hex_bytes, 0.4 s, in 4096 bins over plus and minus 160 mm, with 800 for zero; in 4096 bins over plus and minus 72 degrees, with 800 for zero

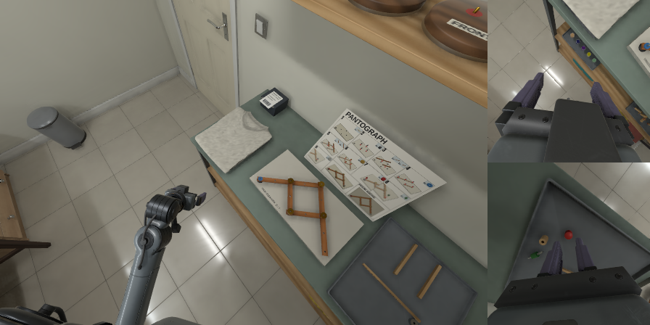R 554 781 -310, 0 100 0, -99 0 14, 28. L -207 703 201, 9 88 46, 98 2 -22, 94. Base. Camera 860, 0 90 43, 100 0 0

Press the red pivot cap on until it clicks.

8077FF81E800800800B2C800800800800800800000800800800
